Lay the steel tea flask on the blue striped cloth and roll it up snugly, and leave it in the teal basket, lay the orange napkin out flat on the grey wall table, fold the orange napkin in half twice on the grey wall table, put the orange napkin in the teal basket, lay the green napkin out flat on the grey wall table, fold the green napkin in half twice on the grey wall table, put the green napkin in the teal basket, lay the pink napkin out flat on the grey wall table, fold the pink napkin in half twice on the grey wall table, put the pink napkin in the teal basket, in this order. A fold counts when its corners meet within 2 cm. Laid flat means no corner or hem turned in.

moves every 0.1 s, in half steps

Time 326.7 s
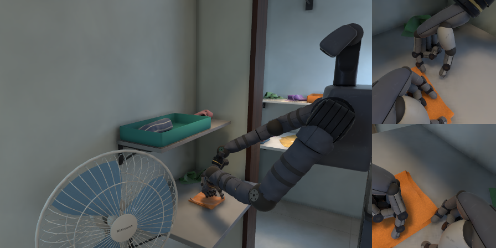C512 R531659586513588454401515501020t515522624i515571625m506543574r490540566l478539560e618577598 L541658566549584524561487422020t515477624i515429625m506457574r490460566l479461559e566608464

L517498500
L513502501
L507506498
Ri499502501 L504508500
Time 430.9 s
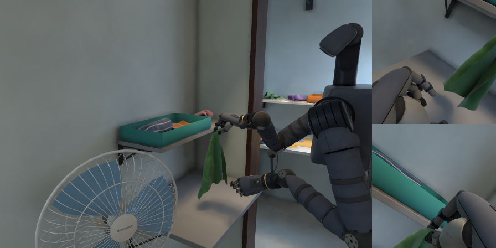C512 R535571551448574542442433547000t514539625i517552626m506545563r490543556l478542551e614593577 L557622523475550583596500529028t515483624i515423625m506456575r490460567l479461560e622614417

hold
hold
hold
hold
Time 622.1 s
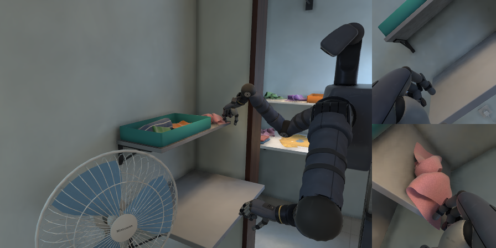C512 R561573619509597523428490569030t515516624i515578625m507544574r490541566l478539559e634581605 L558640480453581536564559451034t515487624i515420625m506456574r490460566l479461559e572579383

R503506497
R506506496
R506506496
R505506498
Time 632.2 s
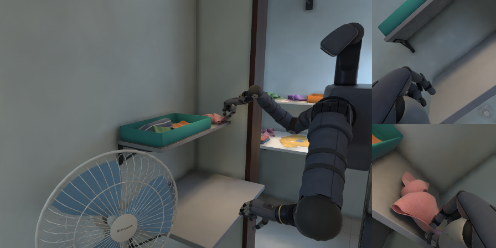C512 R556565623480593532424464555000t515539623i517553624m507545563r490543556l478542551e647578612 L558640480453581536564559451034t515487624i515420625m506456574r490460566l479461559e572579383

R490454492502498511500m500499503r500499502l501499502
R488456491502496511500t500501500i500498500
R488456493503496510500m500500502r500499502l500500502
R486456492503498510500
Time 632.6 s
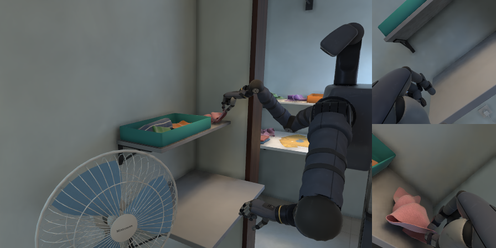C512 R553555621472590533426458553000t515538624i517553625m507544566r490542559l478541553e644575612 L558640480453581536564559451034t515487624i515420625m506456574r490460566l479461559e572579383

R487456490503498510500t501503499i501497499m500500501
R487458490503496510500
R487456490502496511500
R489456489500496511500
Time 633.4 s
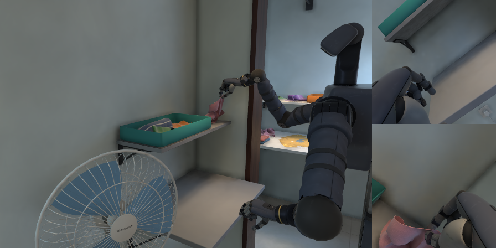C512 R548536616457584534431445547000t515539623i517552625m507544567r490541559l478541554e635569612 L558640480453581536564559451034t515487624i515420625m506456574r490460566l479461559e572579383

R494456489503496510500
R494456489503496510500
R495456490503494510500
R497464490502496507500
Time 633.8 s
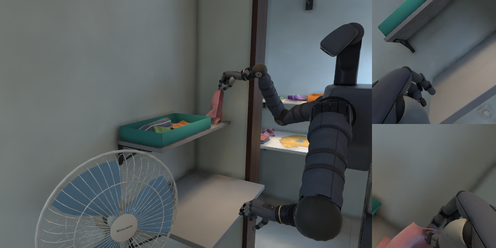C512 R547526614450580534433440543000t515539623i517552625m507544567r490541559l478541554e631566612 L558640480453581536564559451034t515487624i515420625m506456574r490460566l479461559e572579383

R497476492500498504500
R497488497501498503500
hold
hold
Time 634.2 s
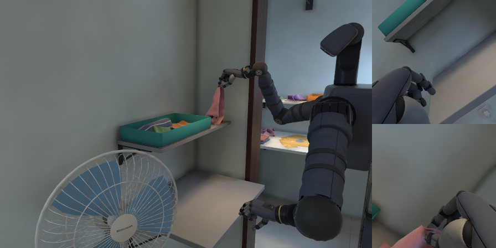C512 R546523613448579533434438542000t515539623i517552625m507544567r490541559l478541554e630564612 L558640480453581536564559451034t515487624i515420625m506456574r490460566l479461559e572579383

hold
hold
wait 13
R501490496 L499498502503498499500
R502478494501500503500 L499496504504498495500
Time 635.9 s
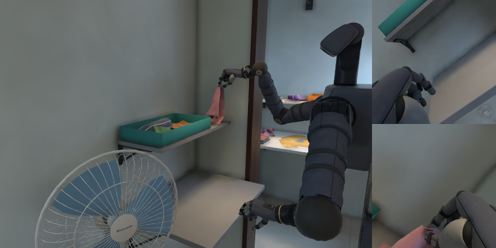C512 R546523613448579533434438542000t515539623i517552625m507544567r490541559l478541554e630564612 L558639481453581536565559452034t515487624i515420625m506456574r490460566l479461559e572579383

R502468488502500505500e492478503 L498494506507496492500
R504460484504500506500 L496492509510496491500
R508456479504502506500 L498492512513494490500
R511460476503500508500 L498490512513492488500
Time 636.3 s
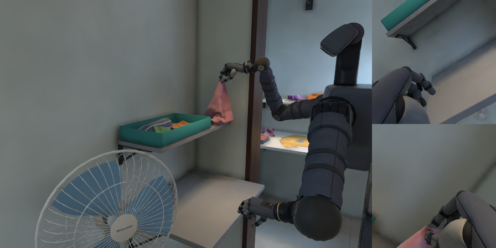C512 R547514610445576536437434541000t515539623i517552625m507544567r490541559l478541554e627559612 L558638483458581540570558458034t515487624i515420625m506456574r490460566l479461559e572579383

R518474470505500508500 L497488514514492486500
R526486467505500508500 L496488516516492487500t500498500i500501500
R531494465504500506500 L497488514515494489500t500499500
R533498466502500505500 L496490511513494488500
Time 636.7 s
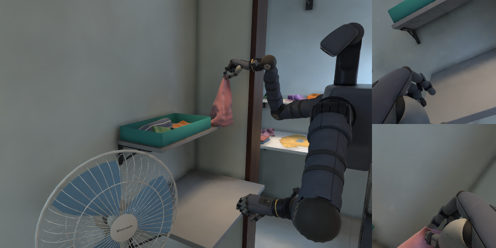C512 R552510603440571538441429539000t515539623i517552625m507544567r490541559l478541554e626558612 L557635486463580547578554469032t515486624i515421625m506456574r490460566l479461559e572580384

R533498464502500505500 L496490511513494488500
R532498463505500504500 L498490512513494488500t500499500
R526500461503500503500 L497490514513492488500t500499500
R519506458501502503500 L496488516514492486500t500499500
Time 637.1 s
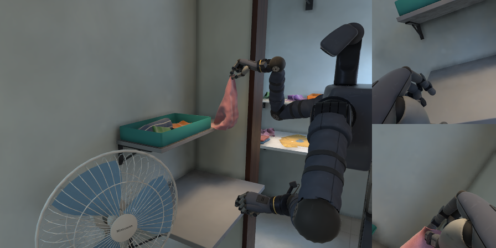C512 R559510595438567540444426537000t515539623i517552625m507544567r490541559l478541554e626558611 L556633489468578554584549478032t515485624i515421625m506456574r490460566l479461559e572581385

R512514458 L494488515516492487500t500501500
R505522459500502500500 L495490513516492487500t500499500i500501500
R502528462 L498492512513494488500t500500501
R499530463500502500500 L498492512511494489500t500499500
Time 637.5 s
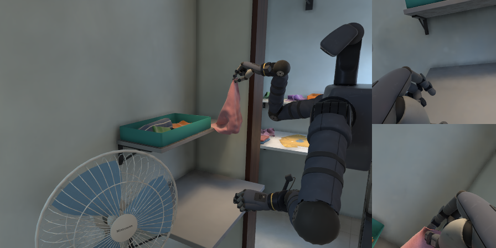C512 R561514586438567541445425537000t515539623i517552625m507544567r490541559l478541554e622559609 L556631492473575561590542489031t515485625i515421625m506456574r490460566l479461559e572583386

R497532464 L498490512511494489500t500501500
R492534467501502498500 L496490509513494490500t500500499
R489536468 L496492509513494490500
R486536469498502499500 L498492510511494489500e495506507
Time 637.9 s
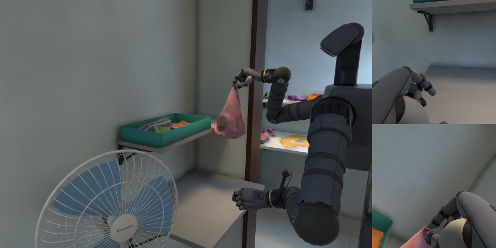C512 R559522578439567542445425538000t515539623i517552625m507544567r490541559l478541554e619563605 L555629495476571566593535496031t515485624i515422625m506456574r490460566l479461559e573584387

R485536473499502497500e490512487 L498492510510494491500e495504507
R482536476499502497500e492512488 L496494509509496493500t500499500i500501500e498504506
R483538478499502497500e492518486 L498494510509496493500i500500501
R483538476e493520484 L499494508510496491500
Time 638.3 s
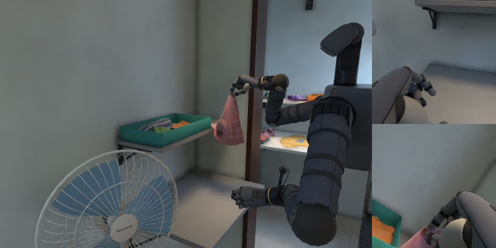C512 R556530572440568543445427540000t515539623i517552625m507544567r490541559l478541554e616566602 L555627498478567570596529502030t515484624i515422625m506456574r490460566l479461559e572585388

R483538476498500499500e494520483 L497494507507496492500
R483540478496502499500e495520485 L497494507507496492500
R483540478 L499494508509496493500
R485538479499502497500 L499494508509496493500
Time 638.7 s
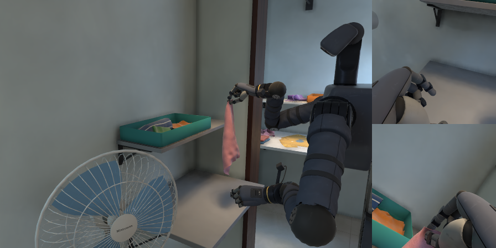C512 R552539567442569542445428541000t515539623i517552625m507544567r490541559l478541554e615570599 L554626499479564574597523507030t515484624i515422626m506456574r490460566l479461559e572586389

R484540481 L500496506507496492500
R484540481499500497500 L498494506507496492500
R484540481 L497494507509494493500
R482540480499502497500 L498494510509494493500i500501499
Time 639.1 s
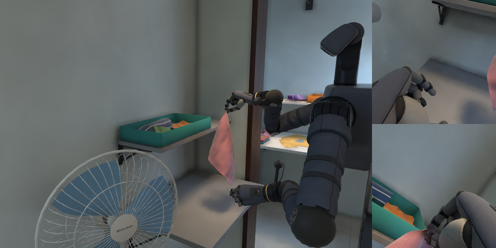C512 R548548563443571542443429542000t515539623i517552625m507544567r490541559l478541554e615575595 L554624501480560578598516512030t515484624i515422626m506456574r490460566l479461559e573588390

R482540480497502497500 L498494510510496491500
R482540480e497516486 L499492508510496491500
R481540482498500499500e500514489 L499494508510494491500
R483540483497500497500e499516485 L498494510510494491500
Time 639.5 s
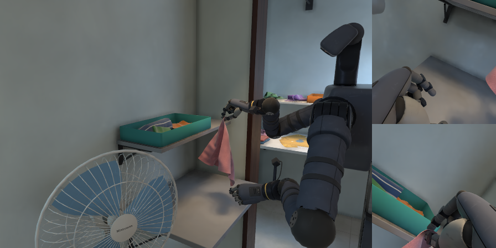C512 R544557559445572542443431544000t515538623i517552625m507544567r490541559l478541554e614579592 L553623503481555581598509517030t515484624i515423625m506456574r490460566l479461559e574590391

R483540483e500518483 L498494510510496491500t500495500i500504500m500500499r500500499l500500499
R482538485499502497500e499516485 L498494510509496493500t500500501i500499500m500500501r500500499l500500501
R485532488499502497500e499512487 L497494507507496494500i500499500r500499500l500500501
R491522490498500499500e499510491 L499496504504496495500t500502500m500500501r500500501
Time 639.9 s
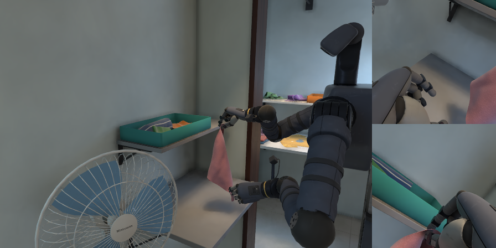C512 R540565555447574542442433545000t515538623i517552625m507544567r490541559l478541554e614583588 L553621505482551584598502520029t515483625i515423625m506456575r490460566l479461560e574591392

R496512494e500506496 L501498503503498497500
hold
hold
L500500500r500500499
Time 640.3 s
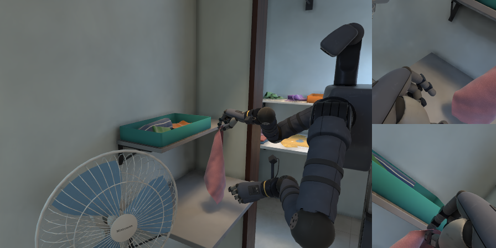C512 R540567554447574541442433546000t515538623i517552625m507544567r490541559l478541554e614583588 L553621506482550585598500521029t515484624i515423625m506456575r490460567l479461560e574592392

hold
hold
hold
hold
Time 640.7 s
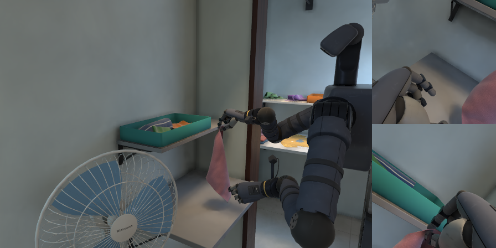C512 R540567555447574541442433546000t515538623i517552625m507544567r490541559l478541554e614584588 L553621506482550585598500521029t515484624i515423625m506456575r490460566l479461560e574592392

hold
hold
hold
hold
